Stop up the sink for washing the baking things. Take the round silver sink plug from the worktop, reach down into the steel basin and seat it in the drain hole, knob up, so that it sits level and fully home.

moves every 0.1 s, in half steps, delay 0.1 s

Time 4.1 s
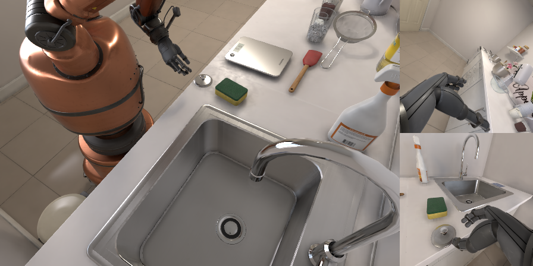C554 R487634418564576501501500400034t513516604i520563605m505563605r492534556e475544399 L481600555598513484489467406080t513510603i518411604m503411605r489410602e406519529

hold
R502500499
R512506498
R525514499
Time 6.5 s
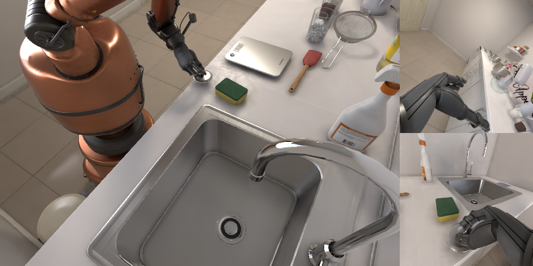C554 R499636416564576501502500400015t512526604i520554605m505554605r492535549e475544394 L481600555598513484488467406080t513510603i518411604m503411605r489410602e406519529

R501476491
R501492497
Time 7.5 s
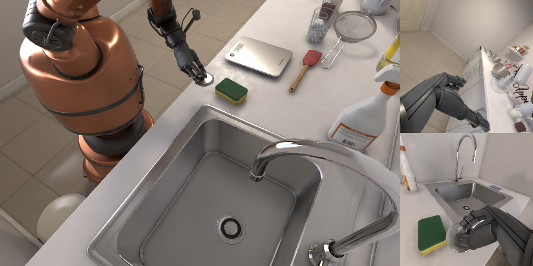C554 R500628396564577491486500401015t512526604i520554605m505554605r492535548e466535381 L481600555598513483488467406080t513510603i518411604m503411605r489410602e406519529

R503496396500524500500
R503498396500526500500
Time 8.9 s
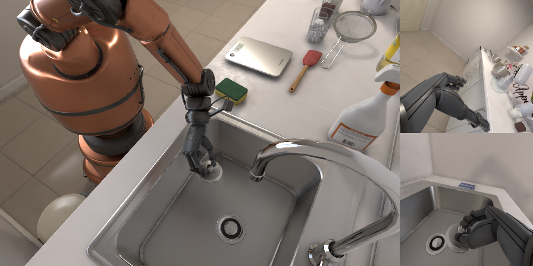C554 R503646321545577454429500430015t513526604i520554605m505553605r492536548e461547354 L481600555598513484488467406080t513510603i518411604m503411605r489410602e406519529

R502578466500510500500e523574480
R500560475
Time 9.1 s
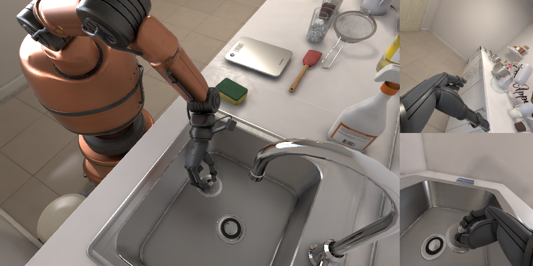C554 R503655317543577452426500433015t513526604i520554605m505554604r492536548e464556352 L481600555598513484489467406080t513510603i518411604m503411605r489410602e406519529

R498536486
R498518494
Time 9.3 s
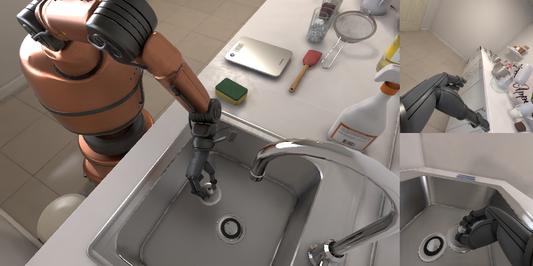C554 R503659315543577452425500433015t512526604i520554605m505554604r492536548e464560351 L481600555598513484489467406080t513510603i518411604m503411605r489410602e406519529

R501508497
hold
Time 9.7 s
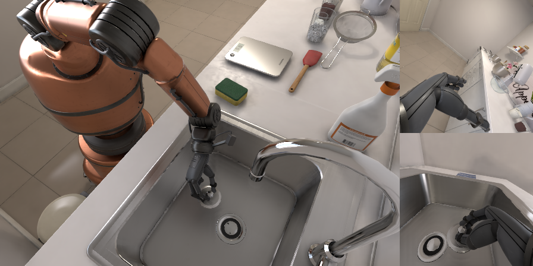C554 R503660315543577452426500433015t512526604i520554605m505554604r492536548e465561351 L481600555598513484489467406080t513510603i518411604m503411605r489410602e406519529

hold
R510510491
R523520478
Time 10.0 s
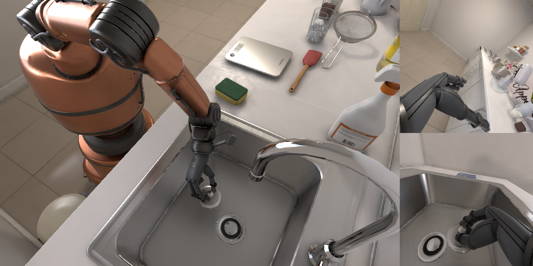C554 R504661314543577452426500433015t512526604i520554605m505554604r492536548e465562351 L481600555598513484489467406080t513510603i518411604m503411605r489410602e406519529

R534532468
R543542462t502505499
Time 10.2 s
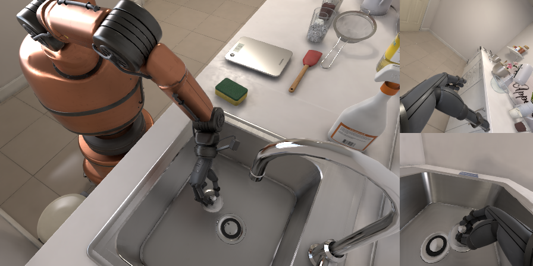C554 R507665311543577452426500433014t512527604i520554605m505553604r492536548e466566350 L481600555598513484489467406080t513510603i518411604m503411605r489410602e406519529

R547550456
R547554456
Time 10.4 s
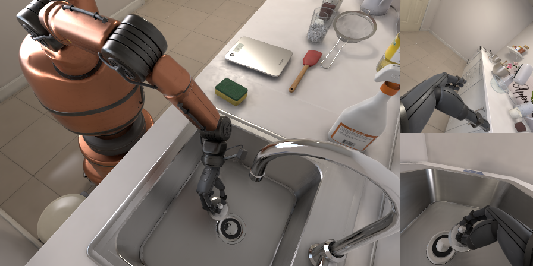C554 R513670306543577452426500433014t513527604i520554605m505553604r492536548e468574351 L481600555598513484489467406080t513510603i518411604m503411605r489410602e406519529

R539556463
R529556472
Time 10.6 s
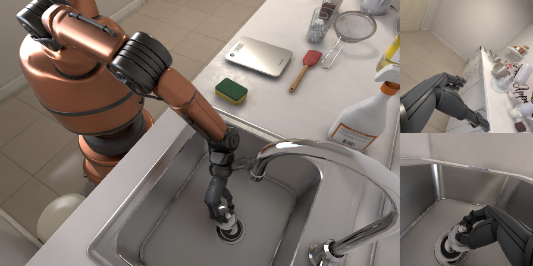C554 R517677302543577452426500433014t513527604i520554605m505553604r492536548e469584351 L481600555598513484489467406080t513510603i518411604m503411605r489410602e406519529

R515546487
R505534496
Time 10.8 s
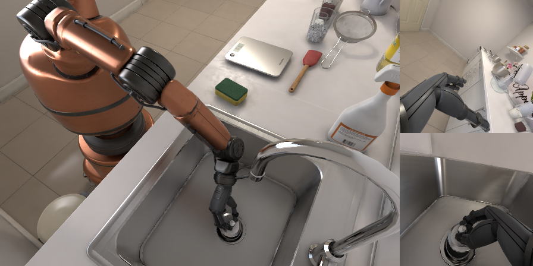C554 R519682300543577452426500433014t513527604i520554605m505553604r492536548e469591353 L481600555598513484489467406080t513510603i518411604m503411605r489410602e406519529

R500524500
R500518500
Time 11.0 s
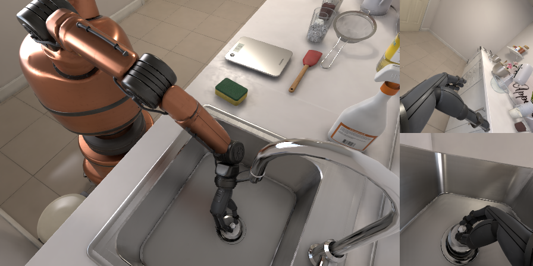C554 R519685300543577452426500433014t513527604i520554605m505553604r492536548e469594353 L481600555598513484489467406080t513510603i518411604m503411605r489410602e406519529

R500514500
R500510500
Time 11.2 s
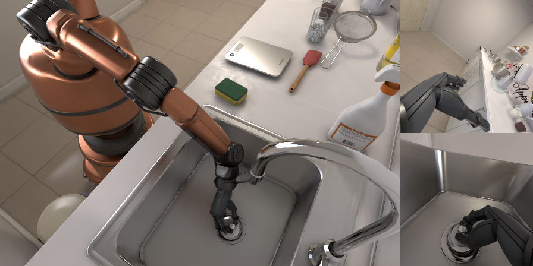C554 R519686300543577452426500433014t513527604i520554605m505553604r492536548e469596354 L481600555598513484489467406080t513510603i518411604m503411605r489410602e406519529

R498506501
R500504500t500504499i499496499m500498500
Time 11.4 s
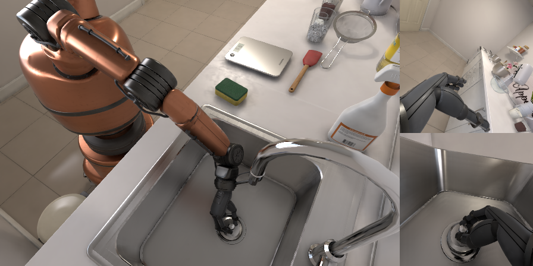C554 R519687300543577452426500433013t514527604i520554605m505552603r492536548e469596354 L481600555598513484489467406080t513510603i518411604m503411605r489410602e406519529

hold
R501502502
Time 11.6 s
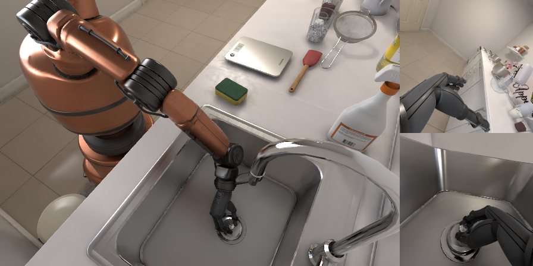C554 R519687300543577452426500433013t514527604i520553605m505552603r492536548e469597354 L481600555598513484489467406080t513510603i518411604m503411605r489410602e406519529

hold
hold
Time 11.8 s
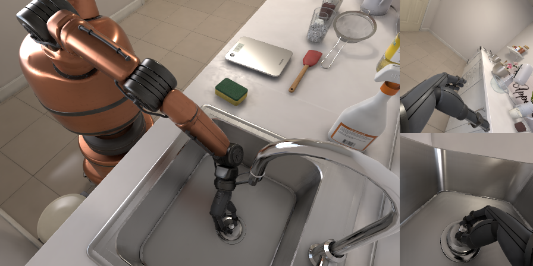C554 R519687300543576452426500433013t514527604i520554605m505552604r492536548e469597354 L481600555598513484488467406080t513510603i518411604m503411605r489410602e406519529

Rt500502500i500498500m500499500
R500500500t500500499i500499500m500499500
R500498500t500498500i500502500m500502500
Rt500496500i500504500m500505500
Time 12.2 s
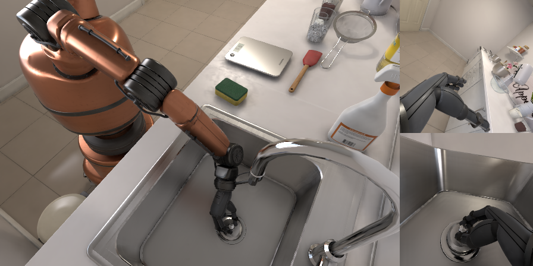C554 R519687300543577452426500433014t514526604i520554606m505552604r492536548e469597354 L481600555598513484489467406080t513510603i518411604m503411605r489410602e406519529

R501496502t500488501i500511500m500512501r500499502
R500492500t499486501i500513500m500518502r500499504
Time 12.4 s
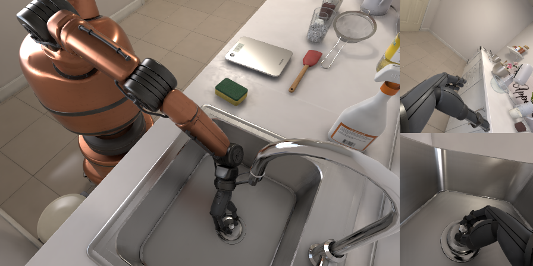C554 R519687300543577453426500433022t514523604i520558606m505556604r492535549e469596354 L481600555598513484489467406080t513510603i518411604m503411605r489410602e406519529

R498484501i500510500m500519501r500499505
R497476503m500507501r500499504
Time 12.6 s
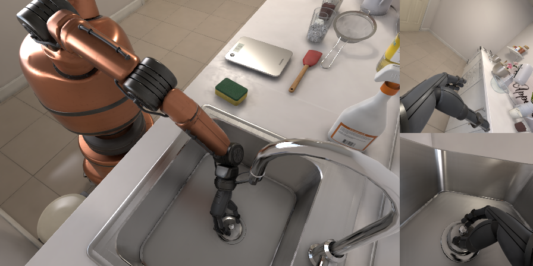C554 R519686300543577452426500433041t513514605i520567606m505569605r492534552e469595353 L481600555598513484489467406080t513510603i518411604m503411605r489410602e406519529

R497458505m500499500r500499503
R494440508
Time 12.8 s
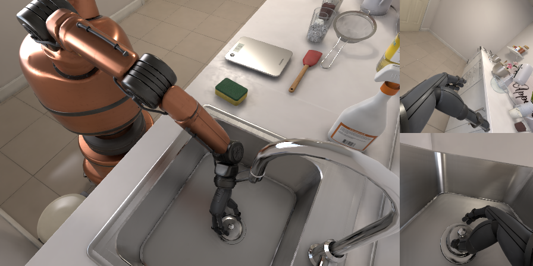C554 R519682300543577452426500433045t513512605i520568606m505570605r492534554e469590353 L481600555598513484489467406080t513510603i518411604m503411605r489410602e406519529

R488416514
R479400521r500500501
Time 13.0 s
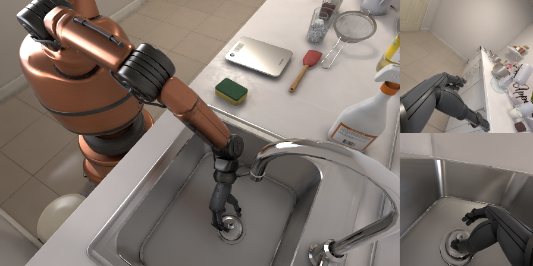C554 R518673302543577452426500433044t512511605i520568606m505568605r492533555e469580351 L481600555598513484489467406080t513510603i518411604m503411605r489410602e406519529

R472396530497500497500e478392490
R466402538494500494500
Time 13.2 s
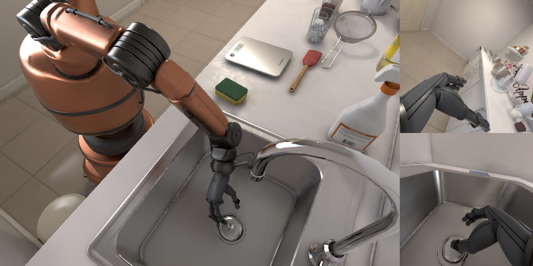C554 R515662305544576452426500433044t512511605i520568606m505568605r492533555e467568350 L481600555598513484489467406080t513510603i518411604m503411605r489410602e406519529

R459408544491500492500
R457410549489500493500
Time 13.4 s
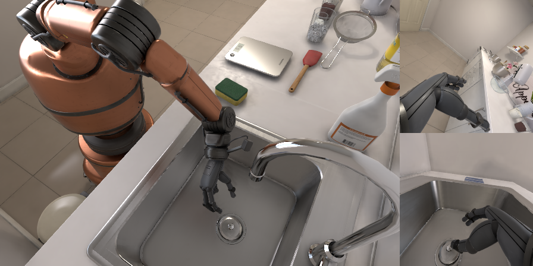C554 R511651310547573449426501433044t512511605i520568606m505568605r492534555e464558351 L481600555598513484489467406080t513510603i518411604m503411605r489410602e406519529

R455410552489500493500
R455414550491500492500
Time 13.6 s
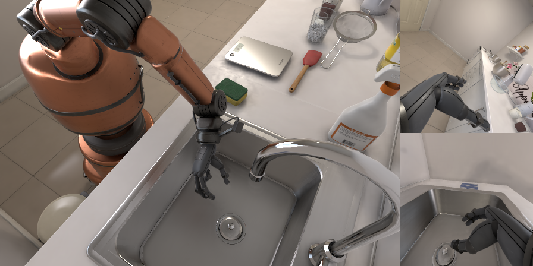C554 R506641315549569447426500432044t512511605i520568606m505568605r492534555e461548353 L481601555598513484489467406080t513510603i518411604m503411605r489410602e406519529

R459424544491502492500
R468438537492502494500
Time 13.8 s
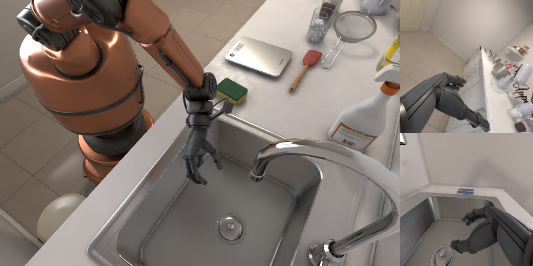C554 R501633320551566444426500433044t512511605i520568606m505568605r492534555e458540356 L481600555598513484489467406080t513510603i518411604m503411605r489410602e406519529

R475454529494500495500
R483468518
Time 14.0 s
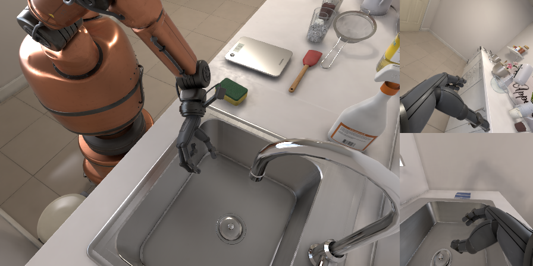C554 R498627323552563443426500433044t512511605i520568606m505568605r492534555e455536357 L481601555598513484489467406080t513510603i518411604m503411605r489410602e406519529

R492484507
R499494503
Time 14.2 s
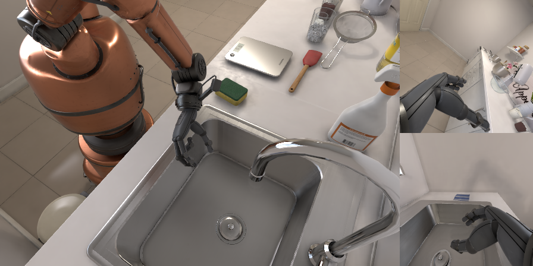C554 R497625324552563443426500433044t512511605i520568606m505568605r492534555e454534358 L481600555598513484488467406080t513510603i518411604m503411605r489410602e406519529

hold
R500500500
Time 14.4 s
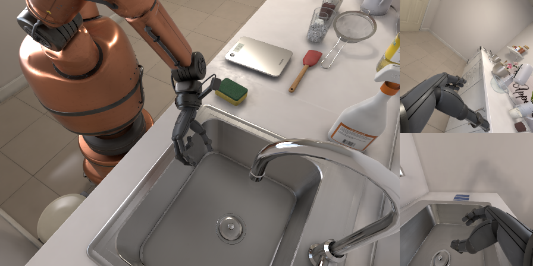C554 R497625324552563443426500433044t512511605i520568606m505568605r492534555e454534358 L481600555598513484489467406080t513510603i518411604m503411605r489410602e406519529

hold
hold
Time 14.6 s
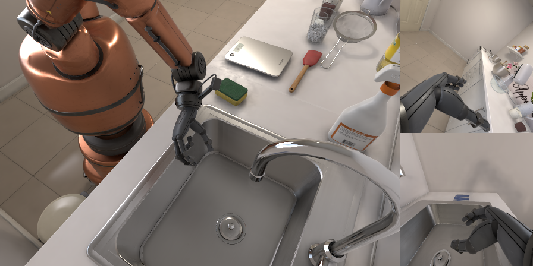C554 R497625324552563443426500433044t512511605i520568606m505568605r492534555e454534358 L481600555598513484489467406080t513510603i518411604m503411605r489410602e406519529

hold
hold
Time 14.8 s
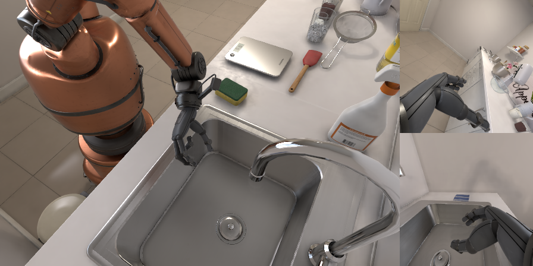C554 R497625324552563443426500433044t512511605i520568606m505568605r492534555e454534358 L481600555598513484489467406080t513510603i518411604m503411605r489410602e406519529

hold
hold
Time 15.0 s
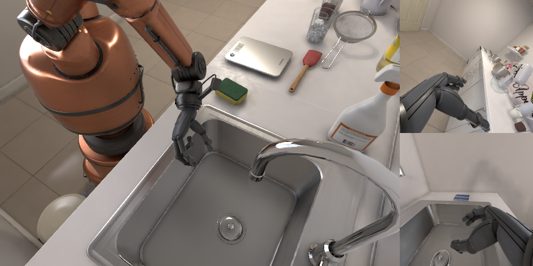C554 R497625324552563443426500433044t512511605i520568606m505568605r492534555e454534358 L481600555598513484489467406080t513510603i518411604m503411605r489410602e406519529

hold
hold
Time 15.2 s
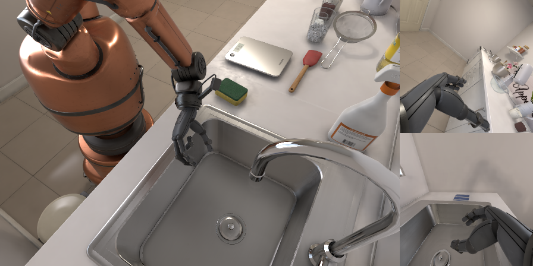C554 R497625324552563443426500433044t512511605i520568606m505568605r492534555e454534358 L481600555598513484489467406080t513510603i518411604m503411605r489410602e406519529

done
